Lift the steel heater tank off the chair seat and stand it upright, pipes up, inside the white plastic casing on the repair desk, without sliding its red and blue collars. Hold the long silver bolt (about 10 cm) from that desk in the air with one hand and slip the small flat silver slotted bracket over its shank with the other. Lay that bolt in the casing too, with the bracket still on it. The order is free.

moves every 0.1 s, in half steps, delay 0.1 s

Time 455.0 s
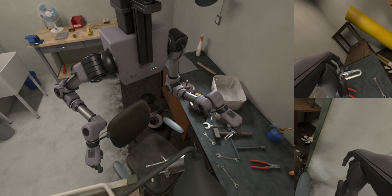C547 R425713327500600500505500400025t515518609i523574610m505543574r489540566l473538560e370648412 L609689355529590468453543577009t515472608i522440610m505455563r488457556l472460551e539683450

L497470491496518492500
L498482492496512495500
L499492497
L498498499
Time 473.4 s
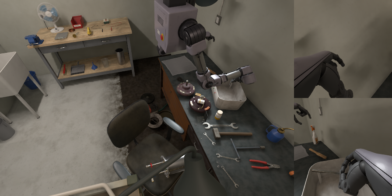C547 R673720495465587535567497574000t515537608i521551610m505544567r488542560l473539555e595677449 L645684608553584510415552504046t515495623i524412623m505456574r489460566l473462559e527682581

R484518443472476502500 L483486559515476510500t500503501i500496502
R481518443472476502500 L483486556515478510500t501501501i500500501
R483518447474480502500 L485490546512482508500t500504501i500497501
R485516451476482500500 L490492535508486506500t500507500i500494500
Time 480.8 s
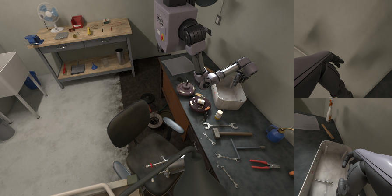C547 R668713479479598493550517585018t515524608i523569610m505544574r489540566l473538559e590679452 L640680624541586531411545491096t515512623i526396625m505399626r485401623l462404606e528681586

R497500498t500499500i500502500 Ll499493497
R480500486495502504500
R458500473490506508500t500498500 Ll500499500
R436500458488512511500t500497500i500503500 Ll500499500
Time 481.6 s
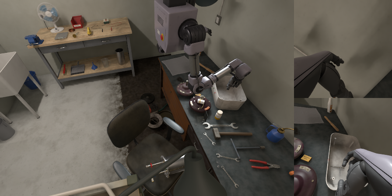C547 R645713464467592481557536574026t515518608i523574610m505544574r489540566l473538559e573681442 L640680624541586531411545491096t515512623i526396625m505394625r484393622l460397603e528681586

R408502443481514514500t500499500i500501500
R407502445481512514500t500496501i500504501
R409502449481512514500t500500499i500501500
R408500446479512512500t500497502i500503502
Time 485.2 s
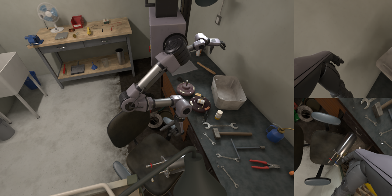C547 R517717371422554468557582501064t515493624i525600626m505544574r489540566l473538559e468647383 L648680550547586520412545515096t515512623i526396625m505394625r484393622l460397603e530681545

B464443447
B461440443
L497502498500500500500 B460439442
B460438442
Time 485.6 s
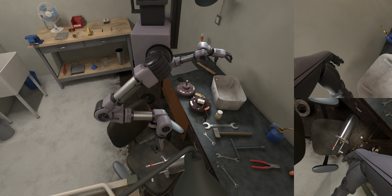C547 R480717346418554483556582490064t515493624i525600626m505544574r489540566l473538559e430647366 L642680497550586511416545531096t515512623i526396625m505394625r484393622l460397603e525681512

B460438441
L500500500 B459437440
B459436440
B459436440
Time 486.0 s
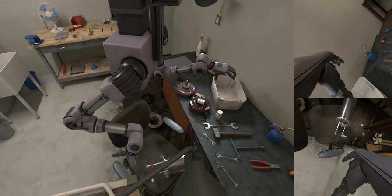C547 R446717331416554496554582482064t515493624i525600626m505544574r489540566l473538559e405647359 L630680455551586503422545544096t515512623i526396625m505394625r484393622l460397603e517681491

B461439443
B461440443
B462442444
B463443446
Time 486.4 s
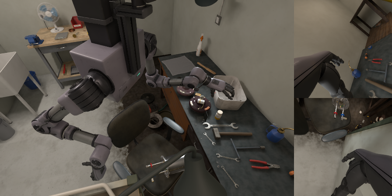C547 R406717320417554511550582473064t515493624i525600626m505544574r489540566l473538559e369647355 L608680411551586494431545556096t515512623i526396625m505394625r484393622l460397603e503681465

B465445448
B467447451
B470452455
B472455458
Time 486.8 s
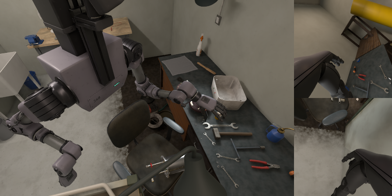C547 R369717316419554523545582465064t515493624i525600626m505544574r489540566l473538559e338647357 L583680375550586487440545566096t515512623i526396625m505394625r484393622l460397603e487681444

B474459461
B476462464
B479466468
B482470472
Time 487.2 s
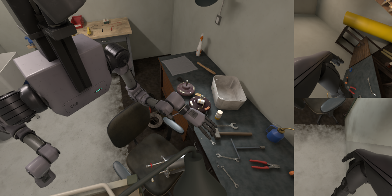C547 R339717318423554533540582460064t515493624i525600626m505544574r489540566l473538559e310647362 L558680350547586481449545573096t515512623i526396625m505394625r484393622l460397603e470681429

B485474477
B488480482
B491485486
B494490490
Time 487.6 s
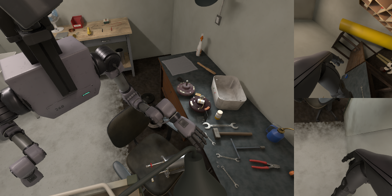C547 R325717320425554538538582458064t515493624i525600626m505544574r489540566l473538559e298647366 L546680339546586478453545576096t515512623i526396625m505394625r484393622l460397603e463681423

B497494495
hold
hold
hold
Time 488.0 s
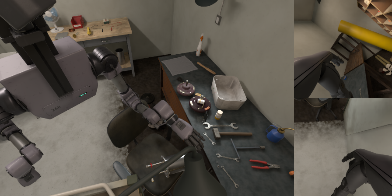C547 R323717320425554538538582457064t515493624i525600626m505544574r489540566l473538559e297647366 L544680337546586477454545576096t515512623i526396625m505394625r484393622l460397603e461681422

hold
L497504501
L485520504503502502500
L469540510507506507500
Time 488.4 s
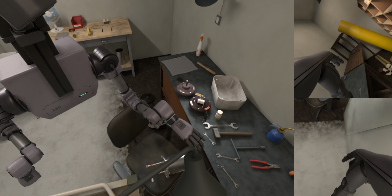C547 R323717320425554538538582457064t515493624i525600626m505544574r489540566l473538559e297647366 L543682338546586478454544577096t515512623i526396625m505394625r484393622l460397603e460681422

L454560514512510511500
L444574517515512513500
L437580517516512516500
L433584519516512516500
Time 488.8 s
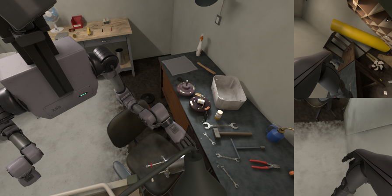C547 R323717320425554538538582457064t515493624i525600626m505544574r489540566l473538559e297647366 L531697341536592484457532584096t515512623i526396625m505394625r484393622l460397603e450682425

L436582519515514513500
L436582519515514513500
L436584519516514516500
L436586519516512516500
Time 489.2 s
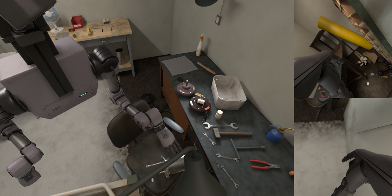C547 R323717320425554538538582457064t515493624i525600626m505544574r489540566l473538559e297647366 L519712345526596490462520591096t515512623i526396625m505394625r484393622l460397603e441681426

L441588518514512515500
L447594517515512513500
L456598514512510511500
L466600510509506508500
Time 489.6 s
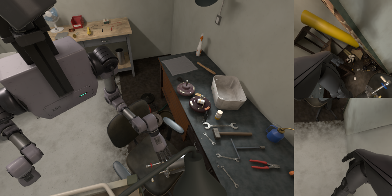C547 R323717320425554538538582457064t515493624i525600626m505544574r489540566l473538559e297647366 L506732349516599499469506595096t515512623i526396625m505394625r484393622l460397603e433681425

L478606511507504507500
L487608508504504505500
L499608504
L505608503
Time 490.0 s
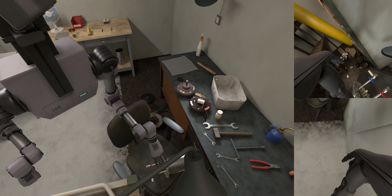C547 R323717320425554538538582457064t515493624i525600626m505544574r489540566l473538559e297647366 L501755351511599503473500596096t515512623i526396625m505394625r484393622l460397603e433681423

L508602503
L508590503
L506572502
L504550501
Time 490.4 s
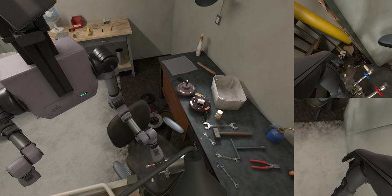C547 R323717320425554538538582457064t515493624i525600626m505544574r489540566l473538559e297647366 L503778351511599503472501596096t515512623i526396625m505394625r484393622l460397603e441683415

L502526501
hold
L500500500502500501500
hold
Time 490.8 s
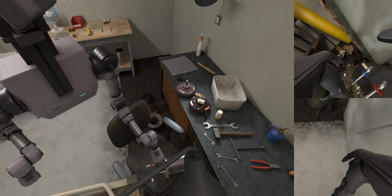C547 R323717320425554538538582457064t515493624i525600626m505544574r489540566l473538559e297647366 L503781352511599503472500596096t515512623i526396625m505394625r484393622l460397603e443683413

hold
hold
R500508500e500510500 L497508501e497508501
R500524500e500524500 L500524500e497524501
R500540500e502540501 L500540500e500538500
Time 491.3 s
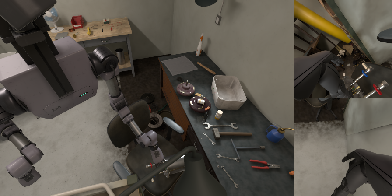C547 R323718320425554538538582457064t515493624i525600626m505544574r489540566l473538559e297650366 L503782352511599503472500596096t515512623i526396625m505394625r484393622l460397603e443686413

R500550500e505546503 L500550500e502544497
R500552500e505548503 L500552500e503544495
R500546500e503544502 L500546500e501542498
R500540500e500542500 L500540500e500540500
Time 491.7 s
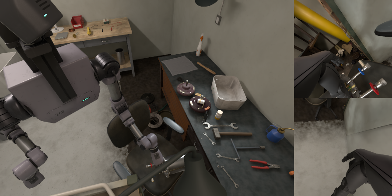C547 R323729320425554538538582457064t515493624i525600626m505544574r489540566l473538559e298660367 L503793351511599503472500596096t515512623i526396625m505394625r484393622l460397603e444695412

R500540500e500540500 L500540500e499542502
R500540500e498540499 L500538500e499542502
R500532500e495536497 L500532500e494542505
R500516500e492522494 L500518500e493530507
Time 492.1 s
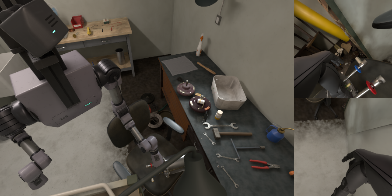C547 R323737320425554538538582457064t515493624i525600626m505544574r489540566l473538559e297668367 L503802352511599503472500596096t515512623i526396625m505394625r484393622l460397603e444704413

hold
hold
hold
hold
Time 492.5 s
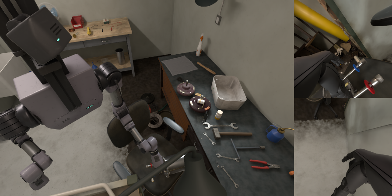C547 R323738320425554538538582457064t515493624i525600626m505544574r489540566l473538559e297669366 L503803352511599503472500596096t515512623i526396625m505394625r484393622l460397603e443705413

L502520501501500498500
L503540502
L504546501501502498500
L506544502
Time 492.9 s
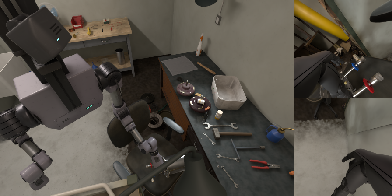C547 R323738320425554538538582457064t515493624i525600626m505544574r489540566l473538559e297669366 L504808352512599504473500596096t515512623i526396625m505394625r484393622l460397603e447706409

L503540502
L503538502
L504536501
L504536501
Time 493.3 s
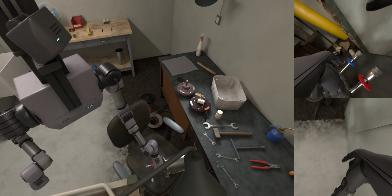C547 R323738320425554538538582457064t515493624i525600626m505544574r489540566l473538559e297669366 L505817352512599504473500596096t515512623i526396625m505394625r484393622l460397603e455705402

L504534501
L503528502
L504516501
Ll500501501
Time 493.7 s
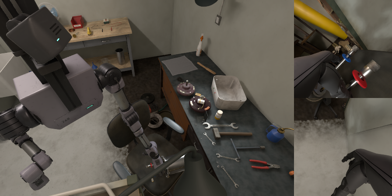C547 R323738320425554538538582457064t515493624i525600626m505544574r489540566l473538559e297669366 L505823352513599504473500596096t515512623i526396625m505394625r484393622l460397603e463703396

Li500498499
Li500501500m500503500r500502500l500502501
Lm500506500r500505500l501504502
Li500499500r500505500l501504502
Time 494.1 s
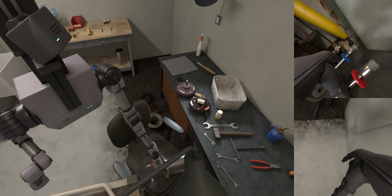C547 R323738320425554538538582457064t515493624i525600626m505544574r489540566l473538559e297669366 L505823352513599504474500596096t515513623i526398625m505396625r484395622l461399604e466702395

Lm500506500r500505500l500501500
Lm500506500r500505500
Lm500506501r500505500
Lm500506500r500505500
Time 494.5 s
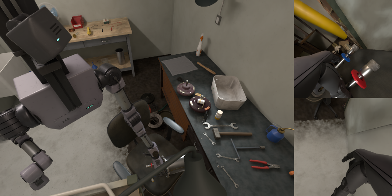C547 R323738320425554538538582457064t515493624i525600626m505544574r489540566l473538559e297669366 L506824352513599504473499596096t516513623i526396625m505403625r485401622l462405607e466702395

Lm500505500r500505500
Lm500505500r500505500
Lm500505500r500505500
Lm500505500r500505500
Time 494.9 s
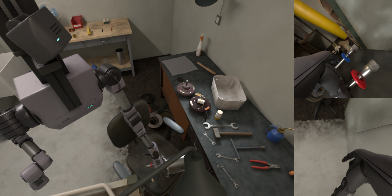C547 R323738320425554538538582457064t515493624i525600626m505544574r489540566l473538559e297669366 L506824352512599504473499596095t515513623i526396625m505410625r485407621l462405607e466702395

Lm500505500r500505500
Lm500505500r500505500
Lm500505500r500501500
Lm500505500
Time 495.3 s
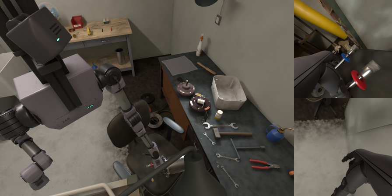C547 R323738320425554538538582457064t515493624i525600626m505544574r489540566l473538559e297669366 L506824352512599504473499596091t515513623i526397625m505417625r486413621l462405607e466702395

Lm500505500
Lm500505500
Lm500505500
Lt500493502i500503501m500501500r500501500l500502501
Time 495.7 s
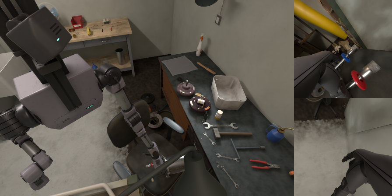C547 R323738320425554538538582457064t515493624i525600626m505544574r489540566l473538559e297669366 L506824352512599504473499596089t515513623i526397625m505423625r486412621l462405607e466702395

Lt500477505i499510503m500504499r500503500l500503501
Lt501463505i499518504m500507498r500505500
Lt501461503i499518503m500510497r500506500
Li499518503r500507500l501507502
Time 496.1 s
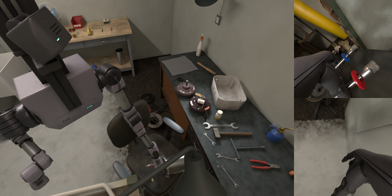C547 R323738320425554538538582457064t515493624i525600626m505544574r489540566l473538559e297669366 L506823353512599504473499596081t515508624i525400626m505423625r486413621l462408608e466702395

Lt502464502i499518503
Li499518503r500507500l501506502
Li499517503
R500500500
L497500501
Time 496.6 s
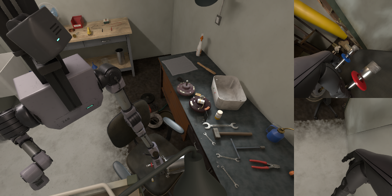C547 R323739320425554538538582457064t515493624i525600626m505544574r489540566l473538559e297669366 L506823352512599504474499596077t515506624i525403627m505425624r486415622l463411609e466702395

L483490496499500504500
L470476491497500508500i499515502m500507499l500504501
L456468486495498511500
L454462485496498512500i499516502l500504501
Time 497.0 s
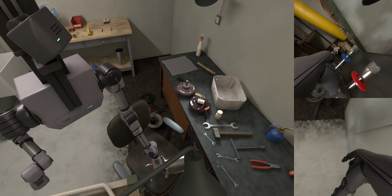C547 R323739320425554538538582457064t515493624i525600626m505544574r489540566l473538559e297669366 L500820351507600502474500597077t514506624i525402627m505425624r486414622l463410609e456705401

L460456487495498514500
L464442489494496515500t504466503i499516503l499504501
L467434492494496520500i499516503l499504501
L473428493494498523500i499515503l499504501
